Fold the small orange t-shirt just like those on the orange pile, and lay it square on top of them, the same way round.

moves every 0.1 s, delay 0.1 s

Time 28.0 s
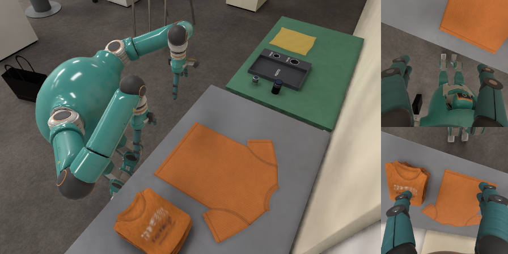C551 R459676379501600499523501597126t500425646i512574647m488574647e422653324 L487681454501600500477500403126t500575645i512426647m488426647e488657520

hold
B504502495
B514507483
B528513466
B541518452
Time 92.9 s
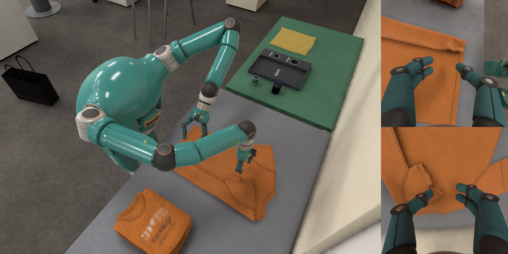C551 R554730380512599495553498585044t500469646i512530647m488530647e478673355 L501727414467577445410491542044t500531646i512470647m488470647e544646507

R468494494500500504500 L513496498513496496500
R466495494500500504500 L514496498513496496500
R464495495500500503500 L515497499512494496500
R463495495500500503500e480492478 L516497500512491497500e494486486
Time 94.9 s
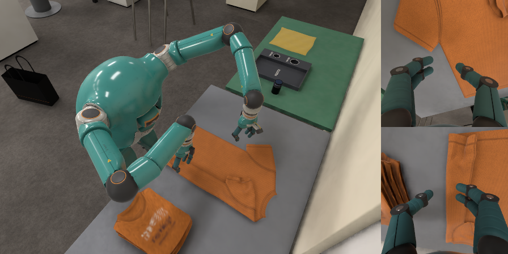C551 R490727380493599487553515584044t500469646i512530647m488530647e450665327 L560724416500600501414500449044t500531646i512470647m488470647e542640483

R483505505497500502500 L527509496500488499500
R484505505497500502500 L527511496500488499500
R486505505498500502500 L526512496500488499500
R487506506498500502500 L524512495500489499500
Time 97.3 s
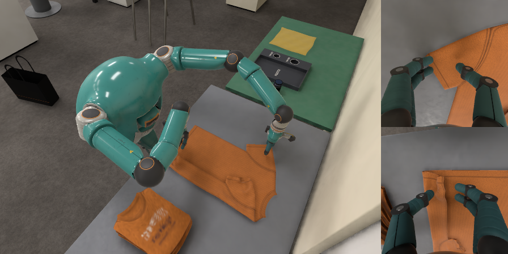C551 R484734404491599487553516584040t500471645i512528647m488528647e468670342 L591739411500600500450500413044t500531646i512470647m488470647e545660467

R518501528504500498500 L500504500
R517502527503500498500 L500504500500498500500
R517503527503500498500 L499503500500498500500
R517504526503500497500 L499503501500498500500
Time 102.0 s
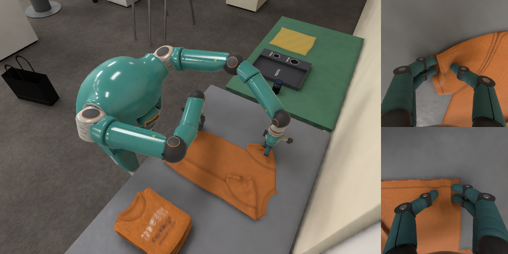C551 R506746439501600500555499584026t500479643i512522645m488522645e484680368 L590745411501600502459502409025t500520642i512478645m488478645e545663465

R499501498t500505499i500493499m500493499 L499502497t500496501i500506500m500506500
R498502497t500498503i500499501m500499501 L499502497t500502504i500500502m500500502
Rt500497503i500500501m500500501 L498503497t500503503m500499502
R499503497t500494504i500504502m500504502 L498505498t500507503i500496502m500496502
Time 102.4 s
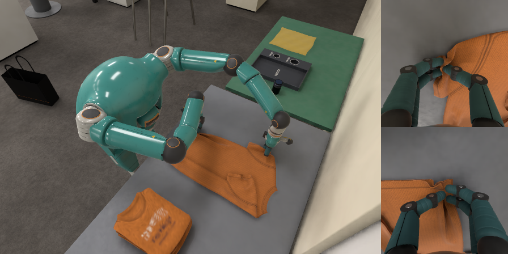C551 R505746439501600500555500584000t500493639i512510643m488510643e484680367 L590746410501600502459502409000t500506640i512490643m488490643e545664464

R499503497t500491505i500505503m500506503 L499505498t500510504i500494503m500494503
R498503496t500496503i500502502m500502502 L499505497t500510504i500493503m500494503
Rt500501500i500498500m500498500 L498505497t500505503i500496502
R499504497t500508497i500493498m500493498 L499506498t500497500i500502500m500501500
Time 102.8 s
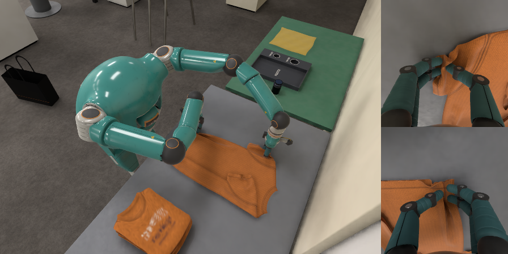C551 R505746438501600500555499584006t500489642i512512644m488512644e483680366 L589745409502600502459502409006t500511642i512488644m488488644e545664463

R499504497t500514494i500488496m500488496 L499506498t500488496i500509497m500509497
R499503497t500514494i500488496m500488496 L498505497t500481491i500516494m500516494
R499503497t500516492i500486495m500487495 Lt500482490i500515494m500515494
R498503497t500516491i500486494m500486494 L499503498t500485492i500514495m500513495
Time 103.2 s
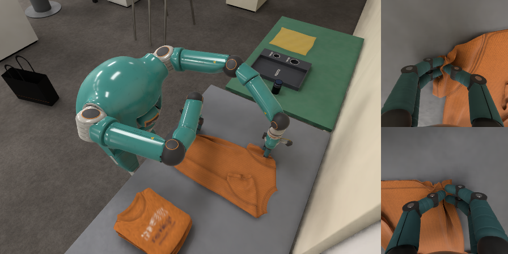C551 R504746437501600500555499584000t500494641i512508644m488508643e483680365 L589745408501600502459502409000t500506641i512491643m488490643e544664462

R498503496t500516491i500485494m500486494 L499504497t500485492m500513495
R498503496t500516491m500486494 L498504496
Rt500517491m500486494 Lt500484491i500514494m500514494
Rt500517490i500485493
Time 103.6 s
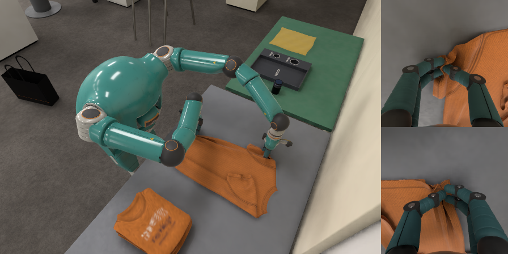C551 R504746436501600500555499584000t500495641i512507644m488507644e483680364 L588745407502600502459502409000t500505641i512492644m488492643e544664462

Rm500485493
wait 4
R500503499 L499502499
R500501499 L499499499500501501500
R500500499 L499496498499501501500t500483491
R500498499t500517490i500485493 L499493497m500514494
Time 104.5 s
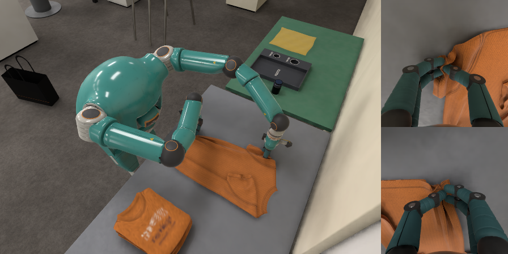C551 R503746436501600500555499584000t500495642i512507644m488507644e482680364 L588745406501600502459503409000t500505641i512492644m488492643e544664462

R500497499500501501500 L498490497499500501500t500483490i500515494
R500496500m500485493 L498489496499501501500t500483490m500515494
R500495500t500515491 L497490495499501501500i500516493m500515493
R500495500 L496490494t500482489
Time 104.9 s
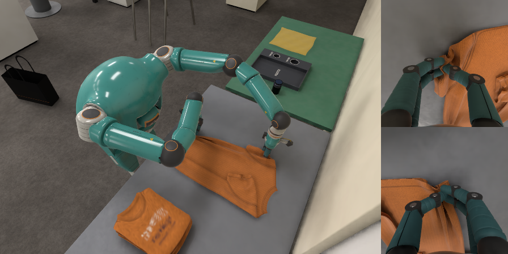C551 R503745435500600500555500583000t500498641i512500642m488506644e482680364 L587741405500600501458501409000t500505642i512492644m488492644e544662462

R500495500499499500500 L495490492500501500500m500516493
R499495500m500484493 L495490491500502500500
R499496500500499500500t500516491i500490496 L495491492
R499497499i500490495 L495492492500501500500
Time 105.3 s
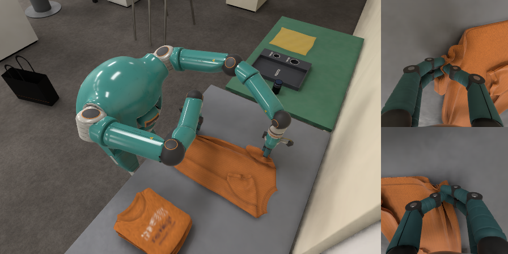C551 R503742435500600499555501584000t500498641i512501642m488506644e483678364 L585737402500600500456500410000t500505642i512492644m488492644e543661460

R500497499i500489495 L495493492t500481489
R500497499t500514492i500487494m500490495 L496494493500501500500
L498497496
Rt500514491m500490495
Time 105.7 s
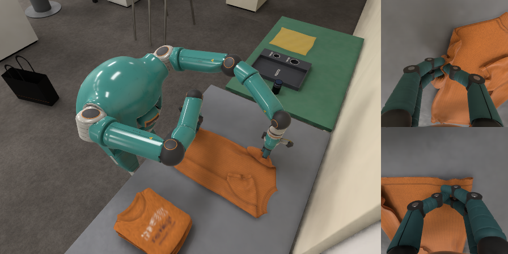C551 R503741435500600500554500584000t500502640i512501643m488499642e482677364 L583734399500600500456500410000t500505642i512492644m488492645e542660458

Rt500515491i500487494m500489495 Li500516492
Rm500489494
R500500500i500486493 L500500500
Rt500512493i500489495m500491496
Rt500506496i500494497m500496498
Rt500500499i500499500m500501501
Rt500494502i500503502m500505502
R500500500500501500500t500492503i500506503m500508503
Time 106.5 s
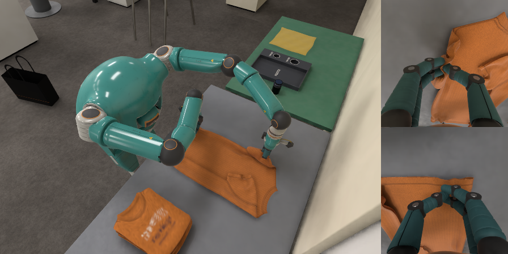C551 R503741435500600500554501584000t500500641i512502644m488500644e482677364 L583733398500600500455500411000t500505642i512492645m488492645e541660458

R501499501500504500500t500483503i500515503m500516503
R502499502500507500500t500476503i500523503m500522503
R503499503500509500500t500471503i500526502m500526503
R503499503500510500500t500480501i500519500m500521501
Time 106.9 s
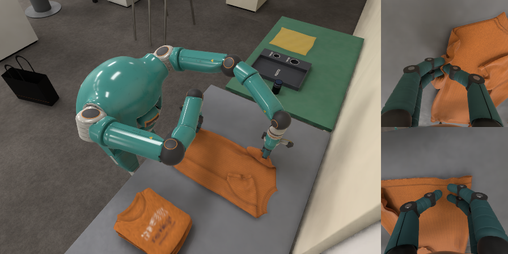C551 R503740435500600500559500581009t500487644i512513647m488512646e482677364 L583733398500600500455500411000t500505642i512492645m488492645e541660458

R503498503500511500500i500510499m500513500
R503498503500511500500
R503498504500512500500i500501500m500502500
R503499504500513500500t500501500
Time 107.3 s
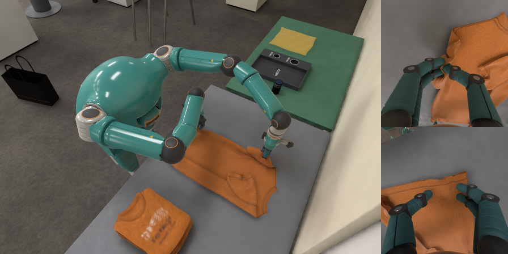C551 R505740437500600500572500569047t500467645i512531647m488531647e483677365 L583733398500600500455500411000t500505642i512492645m488492645e541660458

R503499503500514500500m500499499
R504499503500515500500i500499500
R504499503500515500500t500501501
R504499503500516500500m500499500
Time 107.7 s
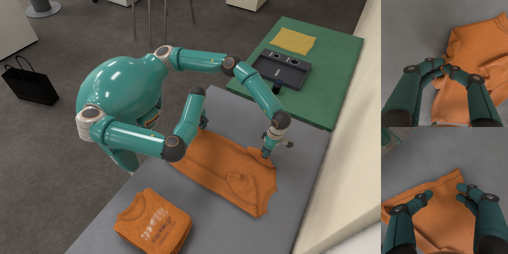C551 R507739438500600500585500552046t500468645i512531647m488531646e484677367 L583734398500600500455500411000t500505642i512492645m488492645e541660458

R504500503500517500500
R504500503500517500500
R504500502500518500500
R503500502500519500500
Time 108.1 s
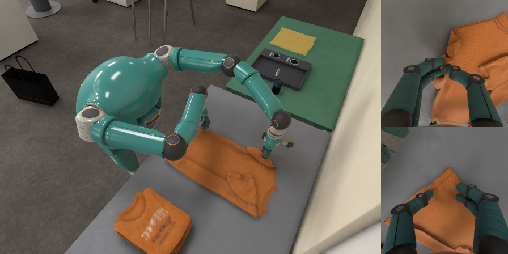C551 R508739439500600500596500529045t500469646i512531647m488530647e484677369 L583734398500600500455500411000t500505642i512492645m488492645e541660458

R503500502500519500500e501496503
R504501502500518500500
R504501502500518500500
R503501502499518500500
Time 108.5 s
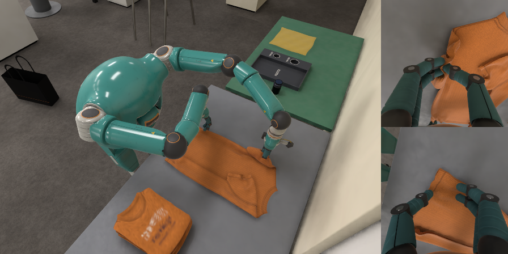C551 R510739440500600500600500505044t500469646i512531647m488530647e485676370 L583734398500600500455500411000t500505642i512492645m488492645e541660458

R503501501499517500500
R503501501500516500500
R504501501500516500500
R504501501500515500500
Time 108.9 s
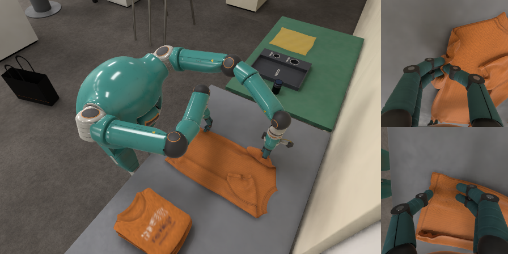C551 R511740441500600500598500480044t500469646i512531647m488530647e485677371 L583733398500600500455500411000t500505642i512492645m488492645e541660458

R503501500500514500500
R502501500500513500500
R502501500500511500500
R502502500500510500500
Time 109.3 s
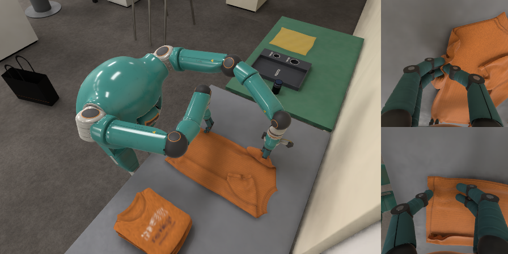C551 R512740441500600500591500459044t500469646i512531647m488530647e485677372 L583734398500600500455500411000t500505642i512492645m488492645e541660458

R502502500500510500500
R501501500500507500500
R500500500500503500500
R500500500
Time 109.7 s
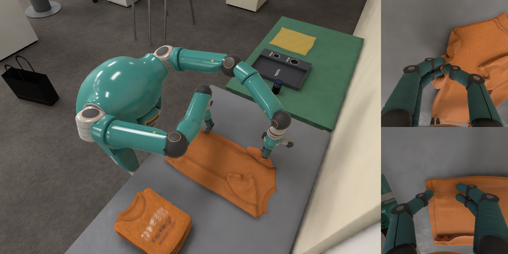C551 R513741441500600500585500447044t500469646i512531647m488530647e485678372 L583734398500600500455500411000t500505642i512492645m488492645e541660458

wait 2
R500502501
R500504502
R501506502
R501506501
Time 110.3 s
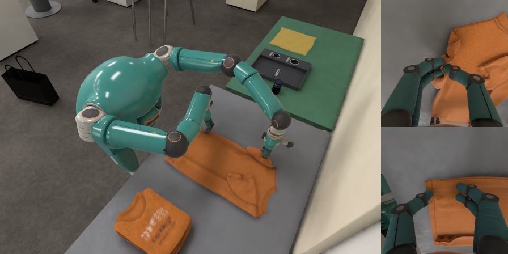C551 R513741441500600500585500447044t500469646i512531647m488530647e485678372 L583734398500600500455500411000t500505642i512492645m488492645e541660458

R500506501
R500505501
R500503501
hold
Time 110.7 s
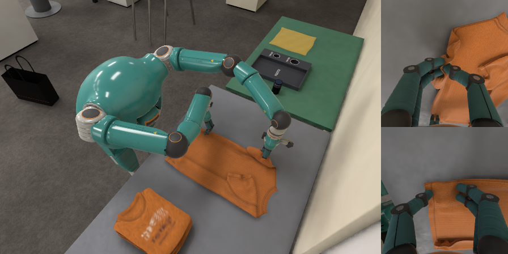C551 R513744442500600500585500447044t500469646i512531647m488530647e486680373 L583734398500600500455500411000t500505642i512492645m488492645e541660458

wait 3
R500501500
R500502500
R500503500
R501503500
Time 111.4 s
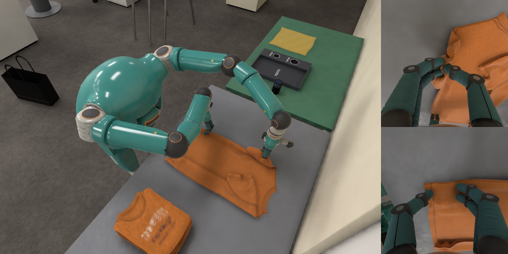C551 R513745442500600500585500447044t500469646i512531647m488530647e486680373 L583734398500600500455500411000t500505642i512492645m488492645e541660458

R500504500
R500504500
hold
hold
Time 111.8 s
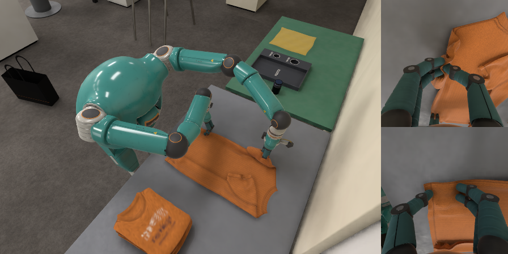C551 R513745442500600500585500447044t500469646i512530647m488530646e486681373 L583733398500600500455500411000t500505642i512492645m488492645e541660458

Rt500500499m500501500
hold
hold
Rm500501501
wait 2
Rt500502500i500498500m500498500
R500503500t500509499i500493499m500493499
R501503499t500517496i500486497m500487497
Rt500525491i500479494m500480494
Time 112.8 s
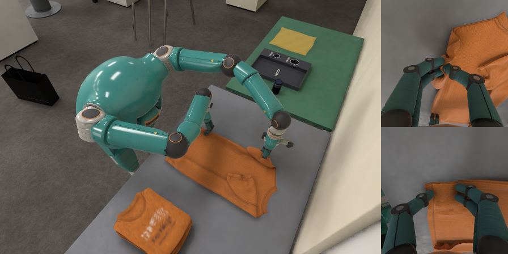C551 R514745442501600500585499447036t500473645i512527646m488526646e486681373 L583734398500600500455500411000t500505642i512492645m488492645e541660458

R501502499t500522492i500481495m500482495
Rt500511497i500488498m500489498
R501501500t500500502i500496501m500497501
R501502499t500496504i500499502m500500502
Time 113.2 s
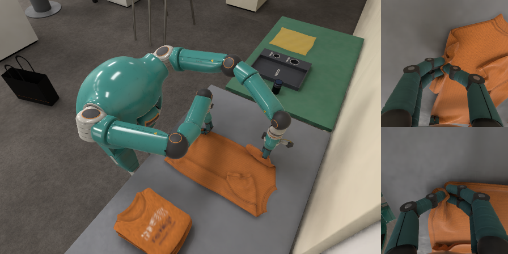C551 R514746441500600500585500447001t500493639i512511643m488510643e486681373 L583734398500600500455500411000t500505642i512492645m488492645e541660458

R502503499t500496503i500501501
Rt500494503i500505502m500505502
R501503499t500492503i500507503m500507503
R501503499t500492503i500508503m500509503
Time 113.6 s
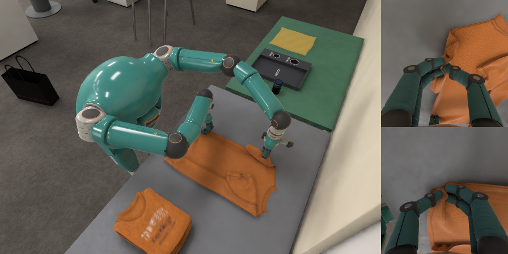C551 R515746441500600500585500447005t500488642i512511644m488510643e485681373 L583733398500600500455500411000t500505642i512492645m488492645e541660458

R502503498t500497502i500504502m500504502
Rt500502500i500500501m500500501
Rt500510497i500494499m500494499
R502503498t500517493i500488496m500488496
